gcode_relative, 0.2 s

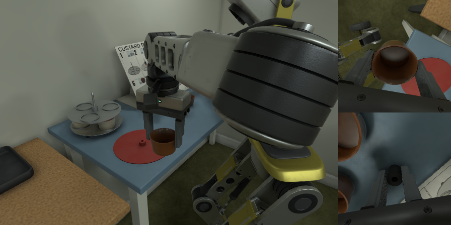R 319 -316 22, 0 0 -100, 98 21 0, 23. L 314 177 163, 0 0 -100, 90 -44 0, 66. Base. Camera 300 624 463, 0 -89 -46, -100 0 0

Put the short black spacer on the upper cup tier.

T1 G91 G1 X0.0 Y0.0 Z0.0 A0.0 B0.0 C0.0 S15.9
T2 G91 G1 X0.0 Y0.0 Z0.0 A0.0 B0.0 C0.0 S62.3
